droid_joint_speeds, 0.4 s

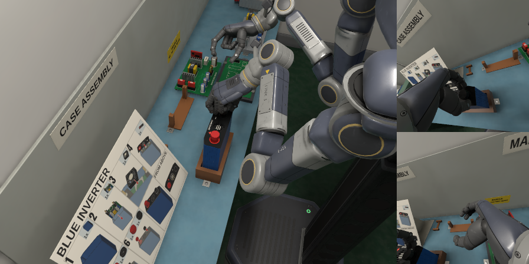R joints 11 -4 29 114 56 -84 1, 412 -232 252, 20 74 -64, 97 -25 0, 50, tips 15 14 124, 24 79 125, 6 80 125, -10 40 66, -21 39 60. L joints -16 28 -57 99 -16 -114 84, 362 -53 202, 1 -1 -100, -93 -36 -1, 33, tips 16 -23 124, 23 -71 125, 6 -71 125, -10 -40 66, -22 -39 60. Torso joints 687. Base. Camera 253 622 950, 16 -59 -79, -96 -29 2

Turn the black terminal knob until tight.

[0.00, 0.00, 0.00, -0.01, 0.00, 0.00, 0.00, 0.48, 0.000, 0.000, 0.000, 0.000, 0.000, 0.000, 0.000, 0.000, 0.000, 0.000, 0.000, 0.000, 0.000, 0.000, 0.000, -1.17, -0.18, 1.51, -0.21, -0.69, -0.02, -0.14, 0.66, 0.000, 0.000, 0.000, 0.000, 0.000, 0.000, 0.000, 0.000, 0.000, 0.000, 0.000, 0.000, 0.000, 0.000, 0.000, 0.001, 0.000, 0.000, 0.000]
